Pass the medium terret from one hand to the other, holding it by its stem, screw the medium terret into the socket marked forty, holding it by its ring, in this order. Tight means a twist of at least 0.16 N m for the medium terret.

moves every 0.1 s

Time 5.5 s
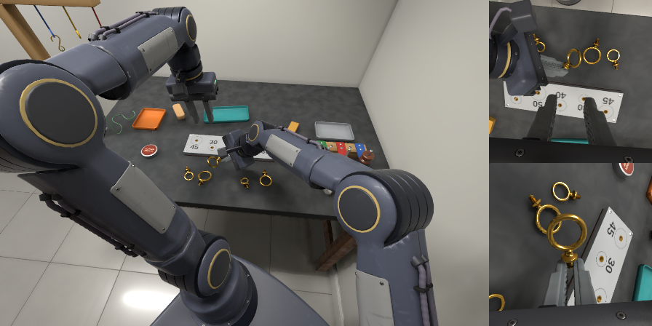C552 R481645369440574532466440573007e550571286 L473605367511599502401510509030e451538289

R492472492478517537500 L503508491
R492472491476515537500 L503508491
R493472491473512536500 L503509492
R493473490472509535500 L503509493
R494478492478505527500 L502507495
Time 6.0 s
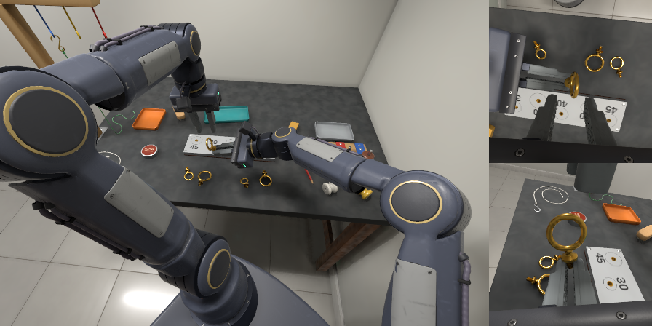C552 R477631364411538526518477596007e570579289 L475610363511599502401510509030e450538287

R496485494484502519500 L501505497
R498491496492500510500
hold
R500498498500500501500 L500499499
hold
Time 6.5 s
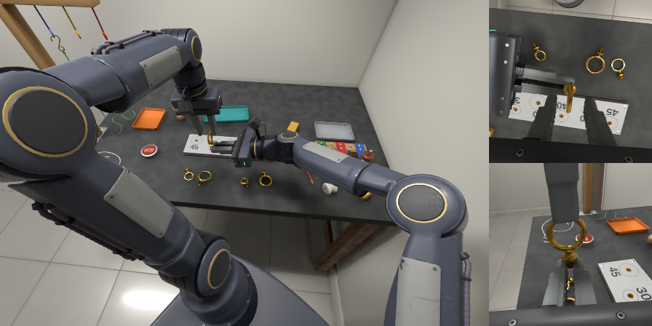C552 R476627363406525523522496597007e573584290 L475612363511599502401510509030e450538286

L500500499500500500488
L501506499
L503512499501501500500
L503516499
L503516498
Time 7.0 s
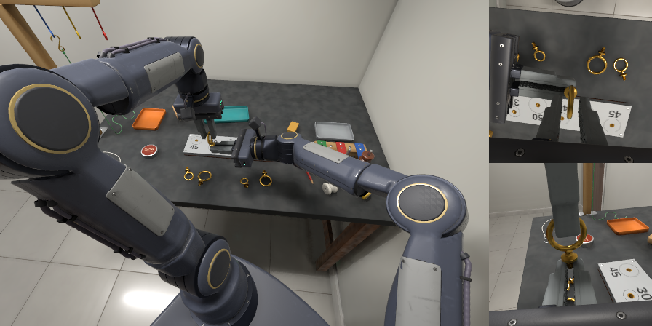C552 R476627363406525523522496597007e573584290 L476616363511599502401510510018e450538288

L502512499
L501508499500500500482
hold
hold
hold
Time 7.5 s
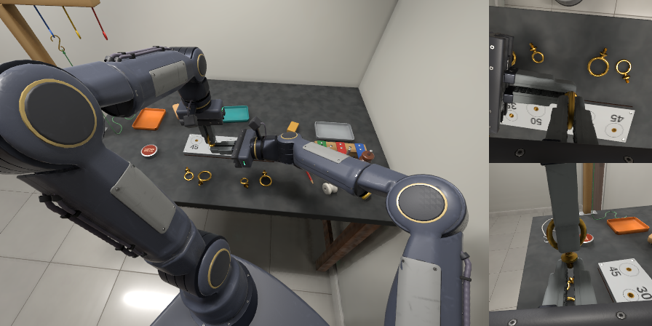C552 R476627363406525523522496597007e573584290 L476620363511599502401510510005e451538289

hold
hold
R500499499500500500523
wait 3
R500499498
hold
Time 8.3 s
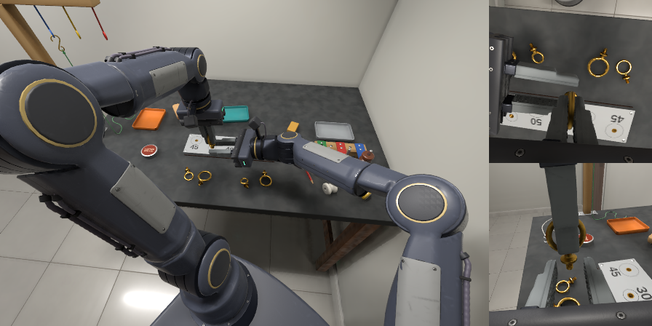C552 R476627363406525523522496597030e573583290 L476620363511599502401510510005e451538289

R507497497
R521494494
R538490489 L501501502499494500500
R551486486 L503503507498482501500
R559484484 L505507514497467501500
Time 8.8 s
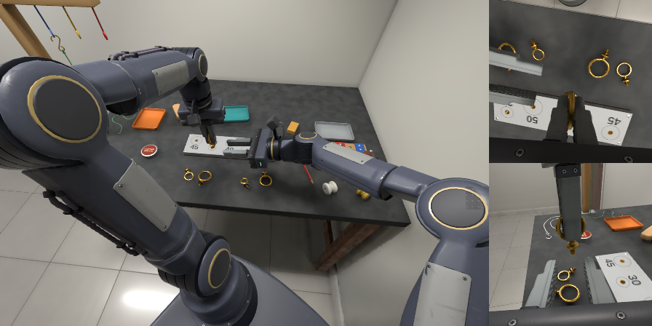C552 R490623360406525523523496597030e583579285 L477621364510599502401510498005e452538291

R561483484 L507509520496455501500
R560483484 L507512523495448501500
R560483483 L507513525496446501500
R553485485 L507513524496445501500
R540489488 L508513523497445501500
